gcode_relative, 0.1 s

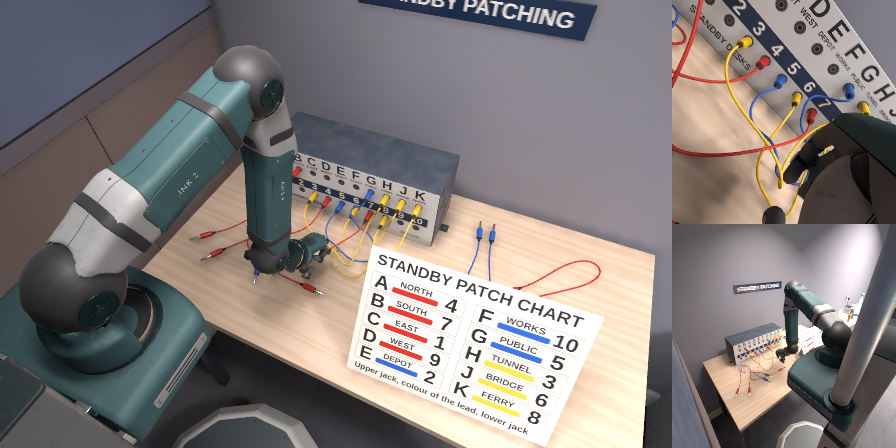R 466 -94 78, 9 -12 -99, 99 -12 10, 15, tips 18 26 107, 18 67 108, 6 44 75. Base. Camera -69 -433 963, 58 30 -76, 42 -91 -5

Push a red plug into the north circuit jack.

G91 G1 X-4.9 Y1.9 Z-6.4 A-4.7 B0.3 C5.1 S14.8
